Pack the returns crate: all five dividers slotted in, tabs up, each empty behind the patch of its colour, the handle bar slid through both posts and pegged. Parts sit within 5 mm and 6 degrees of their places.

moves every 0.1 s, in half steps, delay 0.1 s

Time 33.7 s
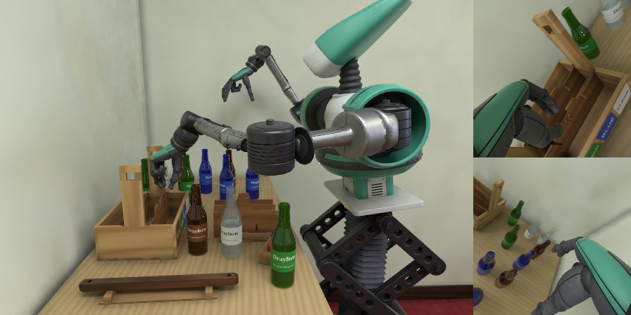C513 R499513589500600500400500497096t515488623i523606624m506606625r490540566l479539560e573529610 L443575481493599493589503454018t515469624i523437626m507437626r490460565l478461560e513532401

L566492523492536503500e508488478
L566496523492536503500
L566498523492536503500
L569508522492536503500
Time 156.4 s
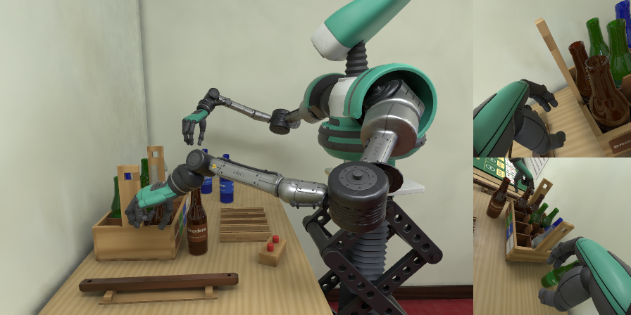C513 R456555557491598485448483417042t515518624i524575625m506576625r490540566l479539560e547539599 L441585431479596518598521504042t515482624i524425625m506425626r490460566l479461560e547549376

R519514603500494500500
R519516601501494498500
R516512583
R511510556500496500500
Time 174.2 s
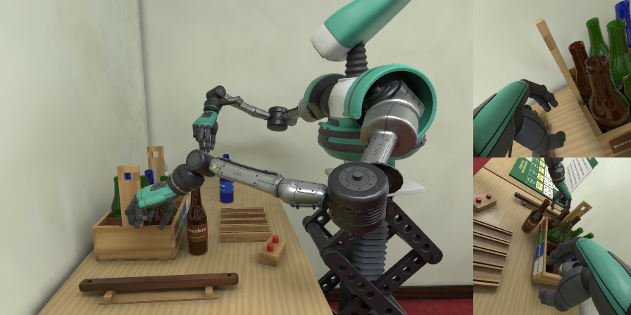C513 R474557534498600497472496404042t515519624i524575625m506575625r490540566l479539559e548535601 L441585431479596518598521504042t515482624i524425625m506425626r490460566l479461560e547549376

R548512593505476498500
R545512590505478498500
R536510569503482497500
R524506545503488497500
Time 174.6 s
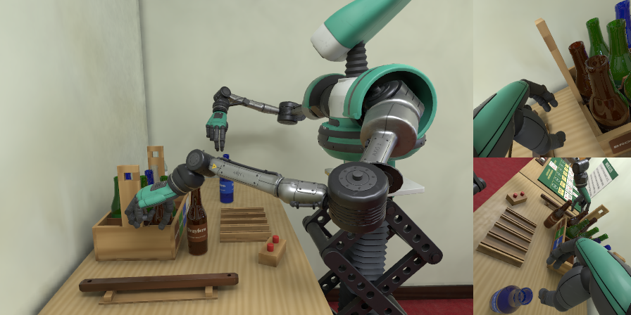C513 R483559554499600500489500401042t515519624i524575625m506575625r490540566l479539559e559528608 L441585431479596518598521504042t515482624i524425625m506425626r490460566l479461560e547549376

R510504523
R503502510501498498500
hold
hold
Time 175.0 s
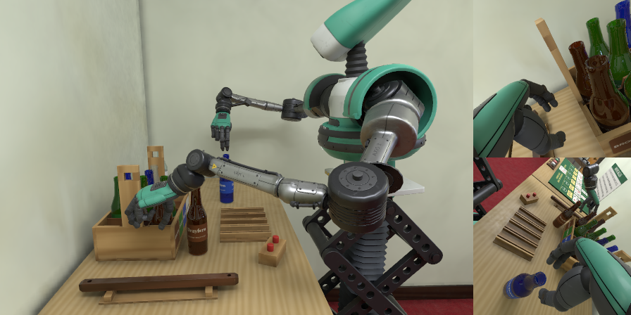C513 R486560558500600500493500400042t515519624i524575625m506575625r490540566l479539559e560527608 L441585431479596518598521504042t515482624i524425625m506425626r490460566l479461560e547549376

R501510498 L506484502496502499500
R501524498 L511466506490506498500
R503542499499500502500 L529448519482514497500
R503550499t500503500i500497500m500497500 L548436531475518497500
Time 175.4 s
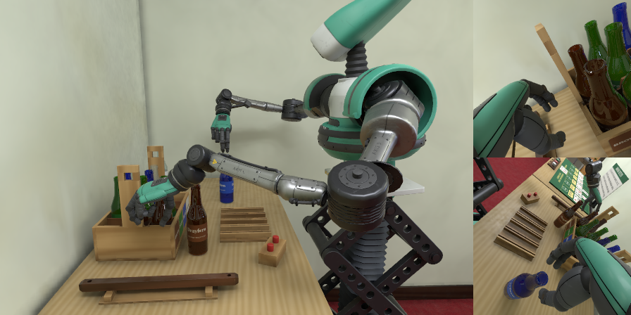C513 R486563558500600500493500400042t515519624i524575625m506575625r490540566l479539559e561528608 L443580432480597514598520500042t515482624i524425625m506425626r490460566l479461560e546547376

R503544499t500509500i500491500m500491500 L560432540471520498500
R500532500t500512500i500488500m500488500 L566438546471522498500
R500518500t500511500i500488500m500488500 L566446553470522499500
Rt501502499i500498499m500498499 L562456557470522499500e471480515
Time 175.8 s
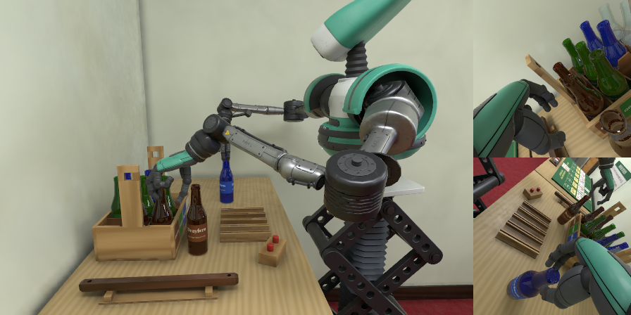C513 R486572558500600500493500400023t515527624i524565626m506566626r490540566l479539559e562529608 L456567440482598496597517482042t515482624i524425625m506425626r490460566l479461560e543542375

Rt501511496i499497498m500495497r500500498l500501498 L556466562470522501500
R499500502t502521493i498493497m499492496r500500497l501500497 L548476561473520503500
Rt502524492i498490497m499489495r500500497l501501497 L533486549480514503500
R500494500i499489497m499488495r500500497l501501497 L520492531487510501500
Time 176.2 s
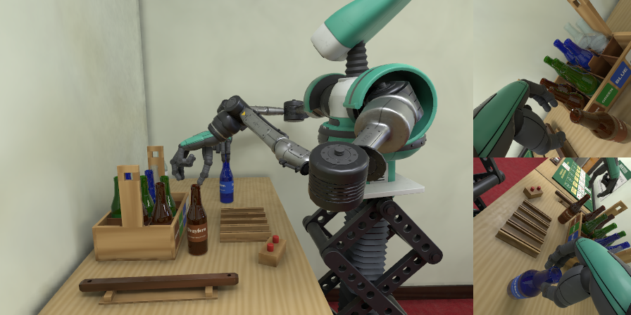C513 R486572558500600500493500400021t515529624i524564625m506566625r490540564l479539558e562529608 L466561451479596481593514466042t515482624i524425625m506425626r490460566l479461560e537540379

R499488497i499488497m500487495r500500497 L511496515
R498482495500502500500r500500497l500500498
R494474487500504500500t502523492r500500497l500500498 L501500498500500500500
R488464476500508500500
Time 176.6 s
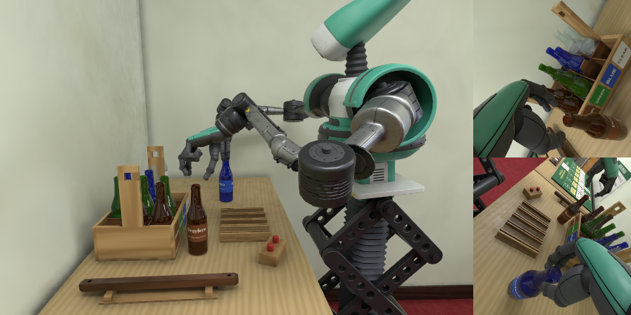C513 R486570557500600500493500400020t515529624i524563625m506565625r490540560l479540555e562529608 L468559455477594476591512461042t515482624i524425625m506425626r490460566l479461560e535540382

R479456458500512500500r500501498l500501498 L500500500
R470452444500516500500
R462448430500518500500e447514476
R458444424499520502500t501523492r499501498l500501499e437512468
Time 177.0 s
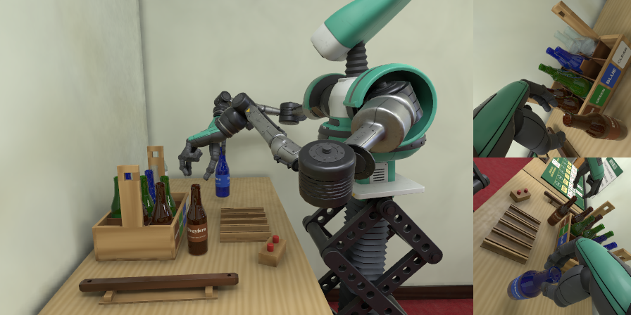C513 R480561547500600500483500402020t515529624i524563625m506565625r490541558l478541552e552532604 L468559455477594476591512461042t515482624i524425625m506425626r490460566l479461560e535540382

R457444422499520502500e433510462
R457446422500522500500
R457446422500522500500t502523492r500502499
R455448421499522502500
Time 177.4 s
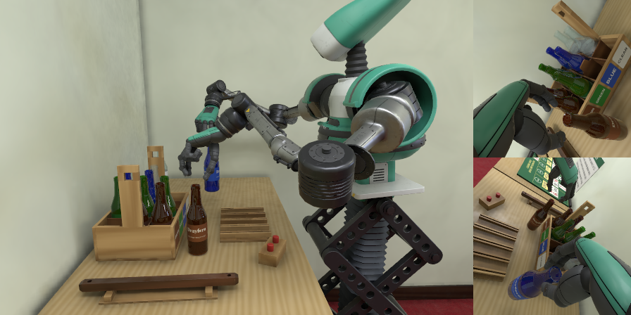C513 R472550533501600500470500405020t515529624i524563625m506565625r490542556l478542551e541534597 L468560455477594476591512461042t515482624i524425625m506425626r490460566l479461560e535540382

R453456420499524502500
R449462419499524502500
R448468418499522502500
R446474416499520502500
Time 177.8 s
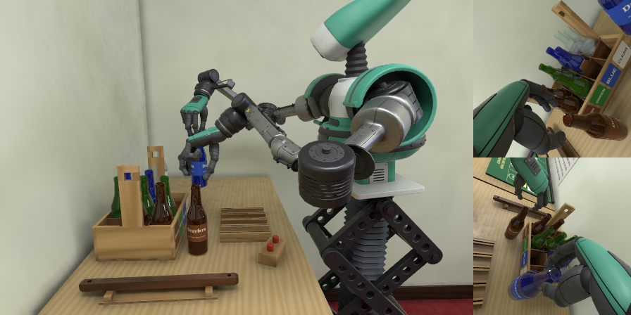C513 R460540513501600500452500412020t515529624i524563625m506565625r490543556l478542551e523531581 L468559455477594476591512461042t515482624i524425625m506425626r490460566l479461560e535540382

R446478417499518502500
R447482420499518502500
R453490431499516502500
R463496445499514502500
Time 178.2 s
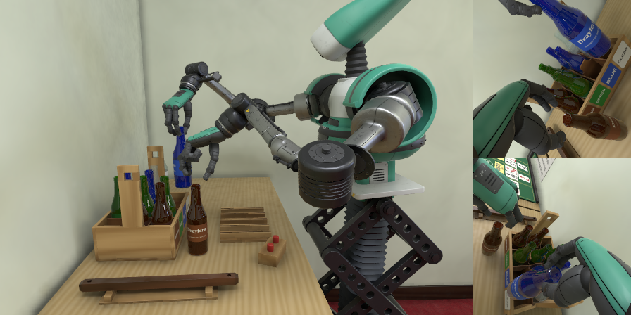C513 R449536495501600500440501420020t515529624i524563625m506565625r490543556l478542551e514526565 L468560455477594476591512461042t515482624i524425625m506425626r490460566l479461560e535540382

R475500465499510502500
R486502482
R494506493499502502500
R500508500
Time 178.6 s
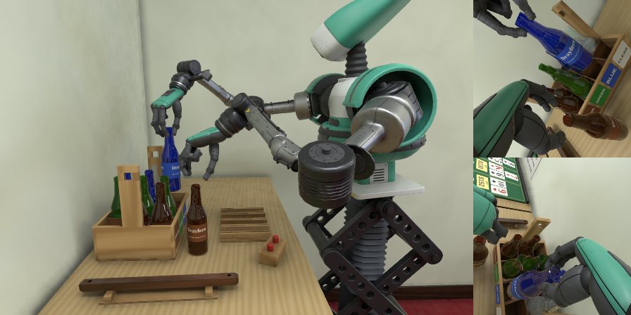C513 R444536488500600500436500423020t515529624i524563625m506565625r490543556l478542551e512525560 L468559455477594476591512461042t515482624i524425625m506425626r490460566l479461560e535540382

R502510501
R502508501
hold
hold
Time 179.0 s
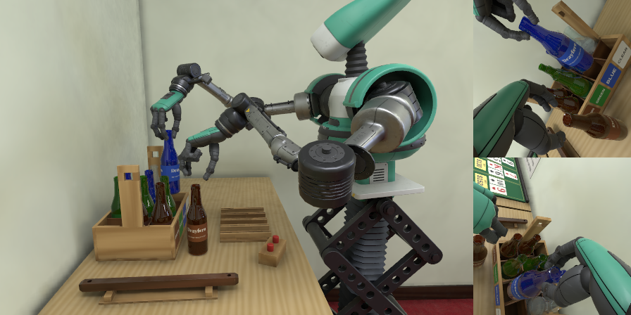C513 R444538489500600500436500424020t515529624i524563625m506565625r490543556l478542551e512526560 L468560455477594476591512461042t515482624i524425625m506425626r490460566l479461560e535540382

hold
hold
R498502499 L499512502
R497508501 L497526503
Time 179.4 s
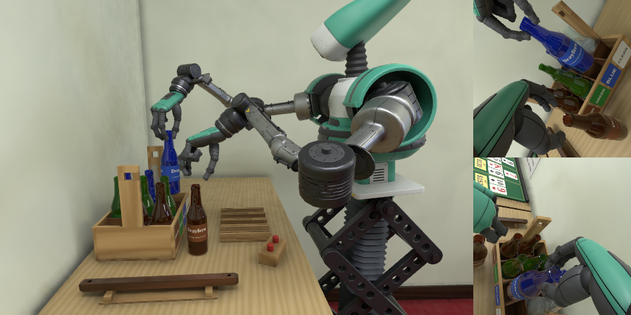C513 R444538489500600500436500423020t515529624i524563625m506565625r490543556l478542551e512526560 L468560455477594476591512461042t515482624i524425625m506425626r490460566l479461560e535540382

R497514501 L497540503
R497518501 L497548503t500498500i500502500m500503499
R498526499 L499544502t500492500i500508500m500509499
R500536500 L500532500t500489500i500511500m500512500
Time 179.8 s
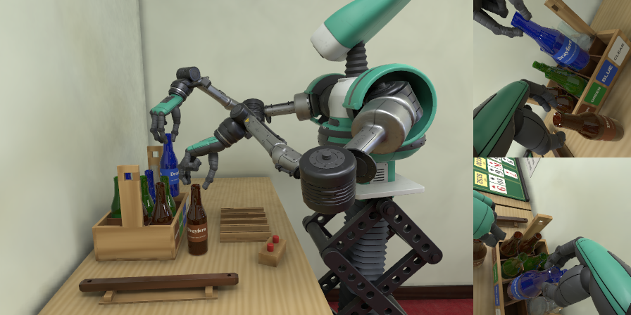C513 R443541489500600500436500423020t515529624i524563625m506565625r490543556l478542551e513527561 L467568456477594476591512461042t515482624i524425625m506425625r490460566l479461560e536543382

R500548500e507518509 L501516498t500489500i500512500m500511500
R502560501e510522512 L500504500t500491500i500505500m500504500
R501568503 Lt501498499i499501499
R501576503 Lt502488496i498505498m500505497r500499498l500500498
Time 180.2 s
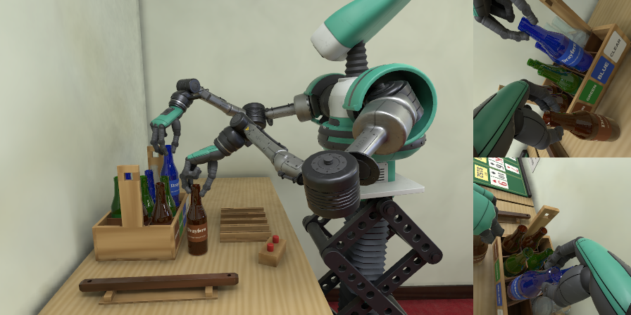C513 R443554489500600500436500423020t515529624i524563625m506565625r490543556l478542551e515533563 L467572456477594476591512461023t514473625i524435626m506435626r490460566l479461560e537544382

R501568503498500499500 Lt503479493i498511496m500511495r500500497
R501556503t502518494i498492497m500491496 L500494500t503477492i498512496m500512495r500500497l501500497
R502540501t501506499i499497499m500497499 L503484499t503477492i498513496m500512495r500500497
R502526501t500499500i500501500m500501500 L502474501r500500497l501499497
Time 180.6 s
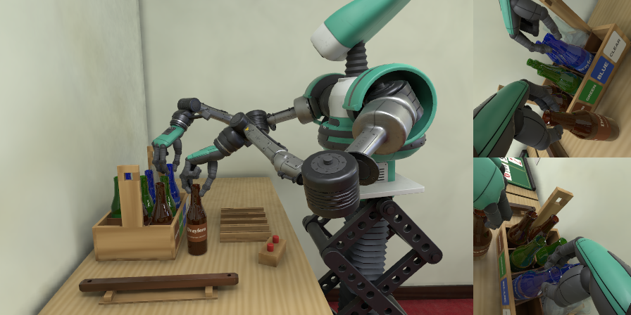C513 R443568489500600499436500423020t515529624i524564625m506565625r490543556l478542551e517540564 L467572456478594476591512461021t515471624i523435625m506437625r490460563l479461557e537544382

R502512501t500499500m500501500 L502468501t502477492r500500497
Rt500499500i500502500m500502500 L502468501r500500497l500500498
Rt500498500i500502500m500502500 L500482500r500499497l500500498
Rt500495500i500506500m500505500r500499501l500499501 L500492500
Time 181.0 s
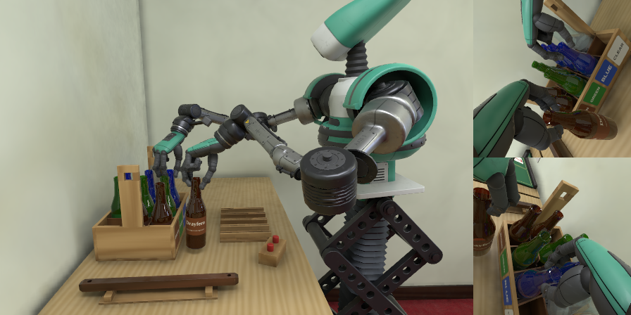C513 R443570489500600499436499424024t515527624i524565625m506567625r490543556l478542551e518540564 L468566456477594476591512461021t515471624i523435625m507437625r490460560l479460554e536543382

Rt500495500i500506500m500505500r500499502l500500503 Lr500499498l500499498
Rr500498506l500499504
Rm500501500r500499504l501497504
R500488500r500499507l501498505 Li499513496r499499499l500499499
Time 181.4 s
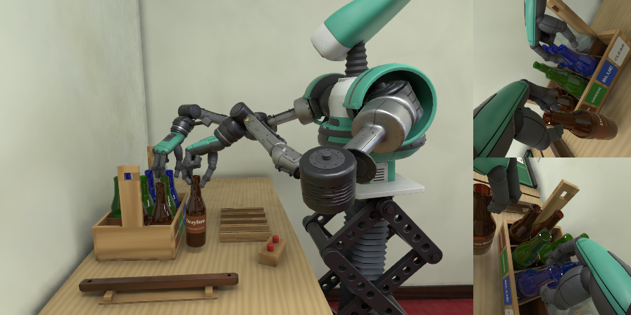C513 R443570489500600499436500424035t514522624i524572625m506573625r490541560l478541554e518540564 L468566456477594476591512461021t515471624i523435625m507437625r490459557l479459552e536543382

R500474500r500499505
R506460502r500499503
R514454508t501497500i500502500m500502500r500500502l500500501 Lr500499499
R536456518i500503500m500503500r500500501
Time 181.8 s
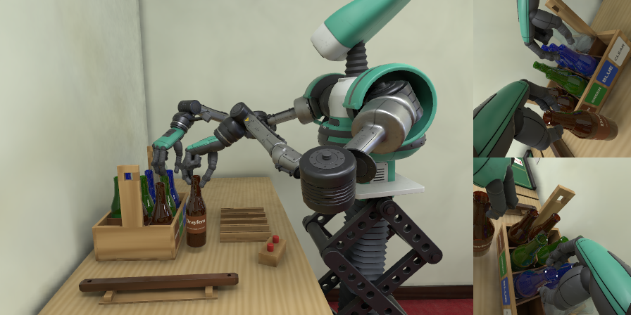C513 R444564489500600499436499424036t515522624i524572625m506573625r490540565l479539559e517538565 L467566456477594476591512461020t515472624i525436625m507437625r490458556l478458551e536543382

R559464531t500497500m500502500
R574486541
R580508543501500498500e544508570
R571534539 Le499494497
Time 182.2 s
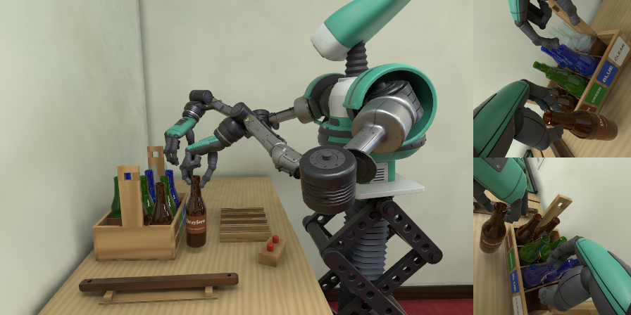C513 R457559496500600499436499424041t515518624i524575625m506575625r490540566l478539559e524539578 L468566456477594476591512461020t515472624i525436625m507437625r490457556l478458551e536543382

R558552533
R539550521 L500498500
R520538510
R506518502
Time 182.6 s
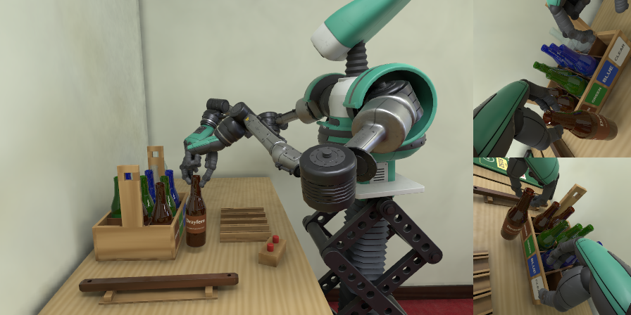C513 R467568502500600499436500424042t515518624i524575625m506575625r490540566l478539559e532542586 L468566456477594476591512461020t515472624i525436625m507437625r490457556l478458551e536542382

R502506501
hold
hold
hold
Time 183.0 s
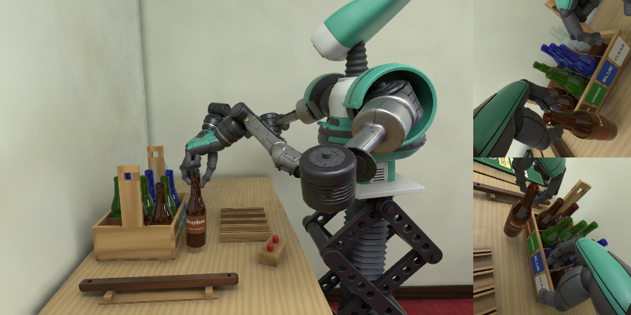C513 R468570502501600500436500423042t515518624i524575625m506575625r490540566l478539559e533542586 L467566456477594476591512461020t515472624i525436625m507437625r490457556l478458551e536542382

B498498491
B493494474
B488490457
B485487446
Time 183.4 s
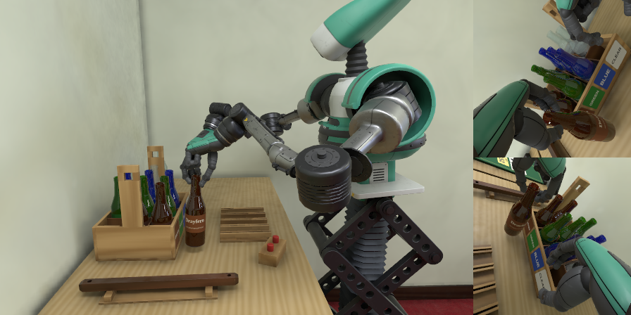C513 R470570510501600500432501427042t515518624i524575625m506575625r490540566l478539559e542542592 L467566463476594477589512456020t515472624i525436625m507437625r490457556l478458551e531542388

B485486442
B486487447
B489491460
B494495478
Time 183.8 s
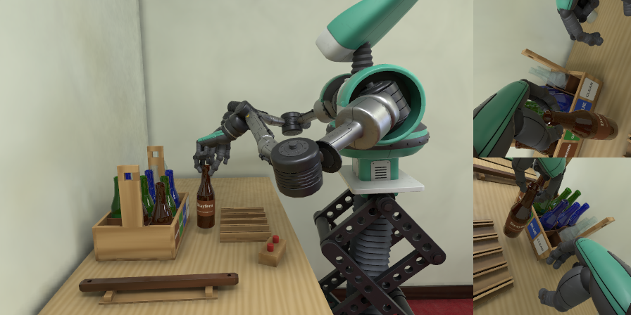C513 R483570536500600499421500439042t515518624i524575625m506575625r490540566l478539559e565542604 L473565490473594481581512442020t515472624i525436625m507437625r490457556l478458551e523542404

hold
hold
hold
hold
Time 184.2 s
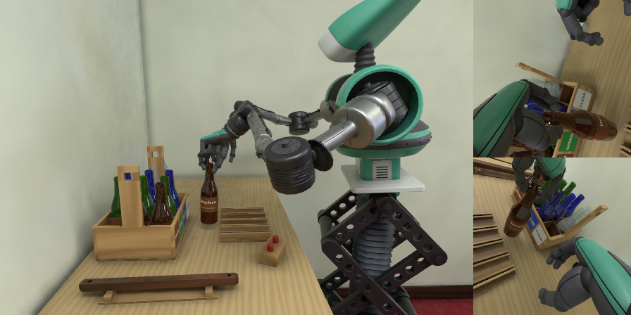C513 R485570538500600499420500441042t515518624i524575625m506575625r490540566l478539559e567542605 L474566493472594482580512441020t515472624i525436625m507437625r490457556l478458551e523542406

hold
hold
hold
hold
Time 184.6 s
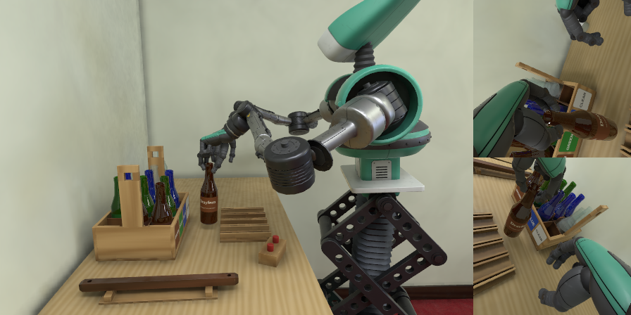C513 R485570539501600499420500441042t515518624i524575625m506575625r490540566l478539559e567542605 L474565493472594482580512441020t515472624i525436625m507437625r490457556l478458551e523542406

L500490500
L500478500
L501456498
L498436495
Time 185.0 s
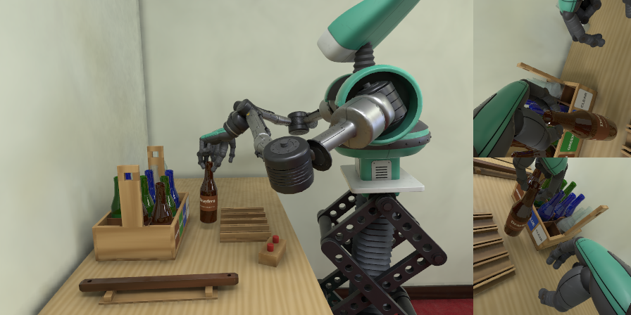C513 R485570539501600499420500441042t515518624i524575625m506575625r490540566l478539559e567542605 L474563493472594482580512441020t515472624i525436625m507437625r490457556l478458551e522540406

L490414492
L485404488500498500500
L479398481500496500500
L472400477
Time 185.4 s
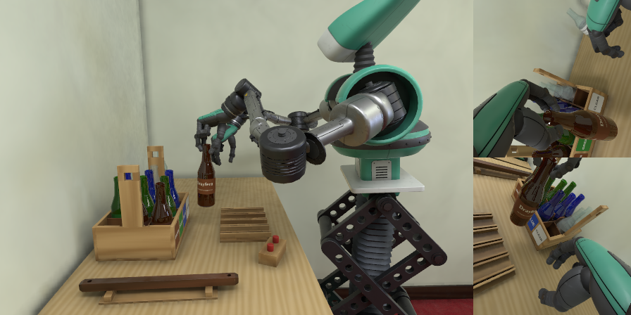C513 R485570539501600499420500441042t515518624i524575625m506575625r490540566l478539559e567542605 L471544491472594482580512441020t515472624i525436625m507437625r490457556l478458551e518533408

L463404469501496498500e485450505
L454410463501494498500
L445416460500494500500
L436424459500494500500
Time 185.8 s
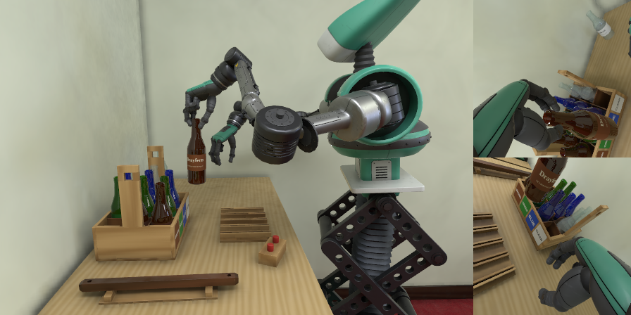C513 R485570539501600499420500441042t515518624i524575625m506575625r490540566l478539559e567542605 L462524484474595481582511444020t515472624i525436625m507437625r490457556l478458551e515523410

L424436463500494500500
L416448468500494500500
L407462475500492500500
L400476482502492501500
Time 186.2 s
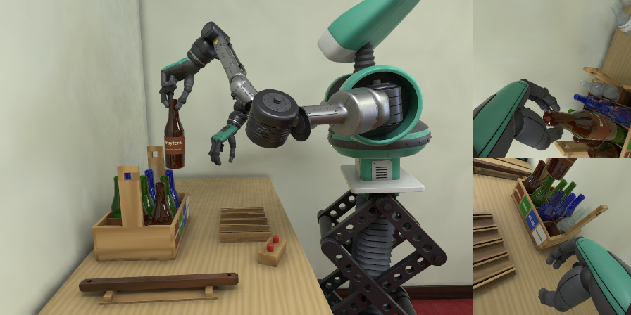C513 R485570539501600499420500441042t515518624i524575625m506575625r490540566l478539559e567542605 L445512476476595480585510448020t515472624i525436625m507437625r490457556l478458551e512516415

L397490478502494501500
L400498471
L407504456499496502500
L418510446
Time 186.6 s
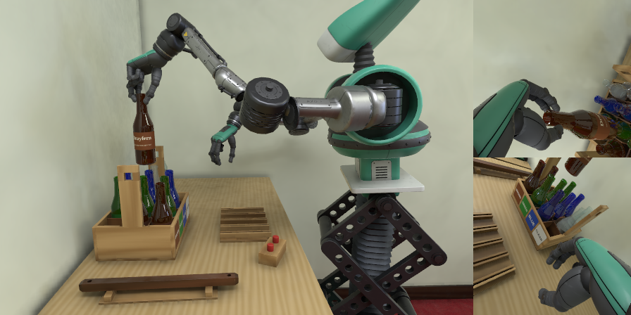C513 R485570539501600499420500441042t515518624i524575625m506575625r490540566l478539559e567542605 L426510471478596480587509451020t515472624i525436625m507437625r490457556l478458551e510512422

L435526439501496503500i498512496m499511496
L450544440501494503500
L465570452499492502500
L476584467500490500500e504536478
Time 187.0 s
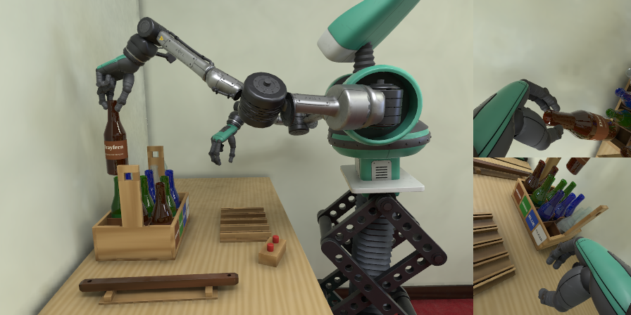C513 R485570539501600499420500441042t515518624i524575625m506575625r490540566l478539559e567542605 L411517457479596479589510455020t515471624i525436625m507437625r490457556l478458551e510512424

L487584482500490500500
L495568492500492500500
L499546497
L500526500500498500500
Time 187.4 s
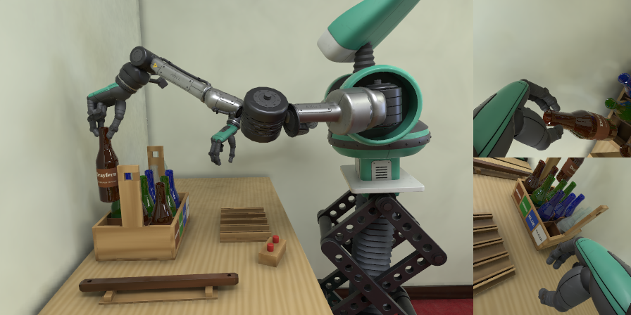C513 R485570539501600499420500441042t515518624i524575625m506575625r490540566l478539559e567542605 L408534454481596478592509461020t515471624i525436625m507437625r490457556l478458551e511519421

L502514501
L502510501
L500508500
L500506500
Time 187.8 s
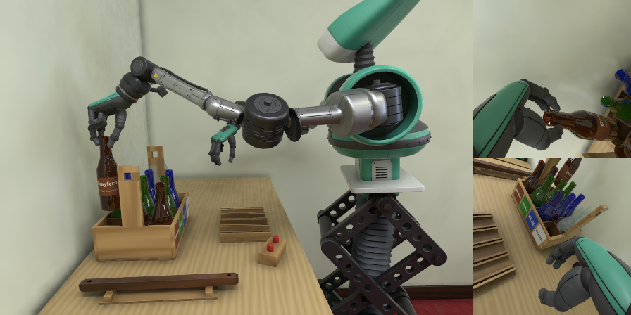C513 R485570539501600499420500441042t515518624i524575625m506575625r490540566l478539559e567542605 L408538454481596478592509461020t515471624i525436625m507437625r490457556l478458551e511521420

L502504501
hold
hold
hold
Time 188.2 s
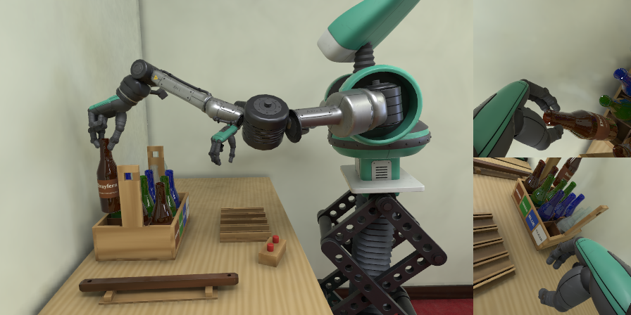C513 R485570539501600499420500441042t515518624i524575625m506575625r490540566l478539559e567542605 L408539454481596478592509461020t515471624i525436625m507437625r490457556l478458551e511521420

L501502498
L501506498
L501510498
L500514500
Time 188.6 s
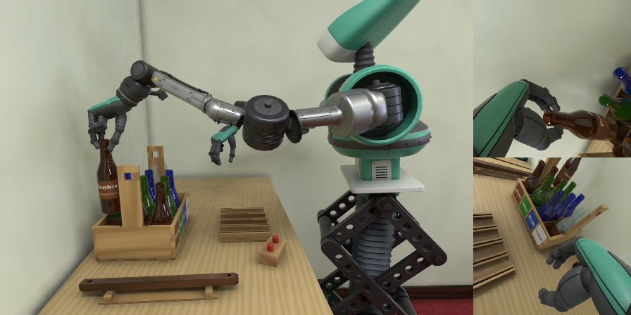C513 R485570539501600499420500441042t515518624i524575625m506575625r490540566l478539559e567542605 L408540454481596478592509461020t515471624i525436625m507437625r490457556l478458551e511522420

L500522500t503476492
L502534501
L503548499
L502558501
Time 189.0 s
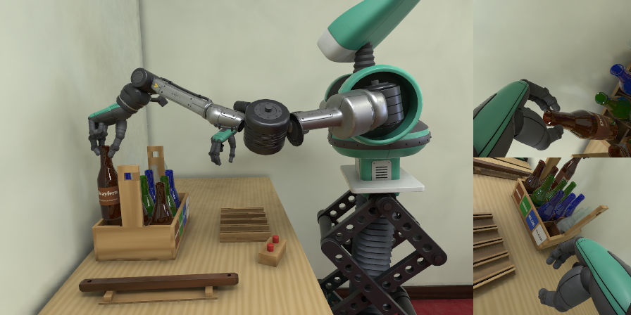C513 R485570539501600499420500441042t515518624i524575625m506575625r490540566l478539559e567542605 L408547454481596478592509461020t515471624i525436625m507437625r490457556l478458551e512526418

L502568501
L503574503499500502500
L503568503497500503500
L504558501t502482494i498509497m499508497e507520492
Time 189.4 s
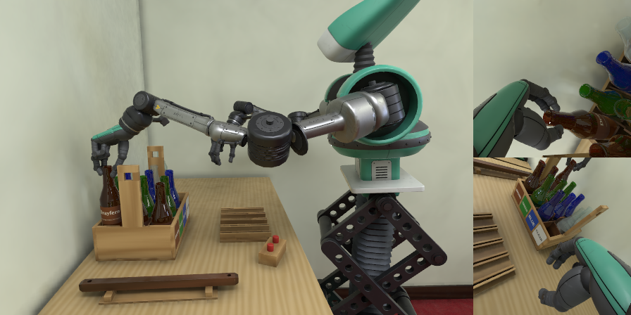C513 R485570539501600499420500441042t515518624i524575625m506575625r490540566l478539559e567542605 L409562454481595477592509461020t515471624i525436625m507437625r490457556l478458551e514533417

L503540499t501494498i499503499m500503499e505510493
L501526498t500501500i500499500m500499500
L500510500t500501500i500499500
Lt500501500i500498500m500498500
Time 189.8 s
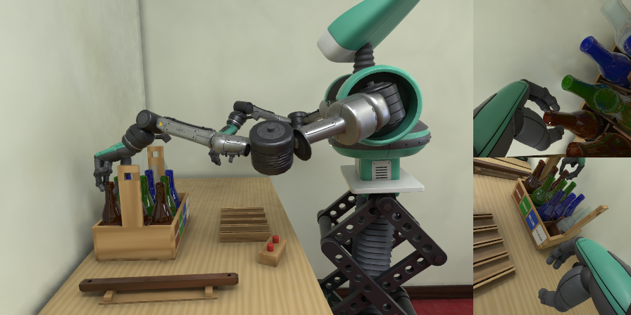C513 R485570539501600499420500441042t515518624i524575625m506575625r490540566l478539559e567542605 L409570454480595477591510461024t516473624i525434625m506436625r490457556l478458551e515535417

Lt500502500i500498500m500498500
Lt500505500i500495500m500493500r500501501l500501501
Li500495500r500503503l500500503
Lt499503500i499496500r500502506l500501504
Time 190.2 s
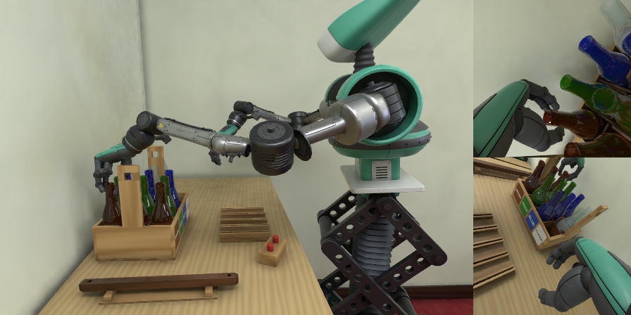C513 R485570539501600499420500441042t515518624i524575625m506575625r490540566l478539559e567542605 L409570454480595476592510461029t516476624i525432625m506433625r490458556l478458551e515535417

hold
L502488501r500500503l501502504
L500470500r500500502
L498442499r500500502l501501503
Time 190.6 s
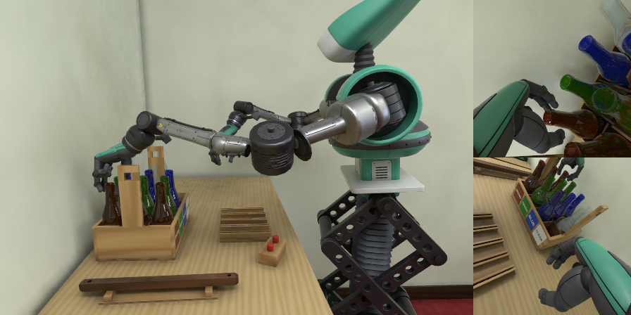C513 R485570539501600499420500441042t515518624i524575625m506575625r490540566l478539559e567542605 L409569454480595476592510461036t515479624i524428625m506428625r490460562l478460556e515535417

L497420501t500499500i500501500m500501500r500500504l500500502
L496412499t500496500i500502500m500502500r500500502
L495414492t500499500i500501500m500501500r500500502
L499432468
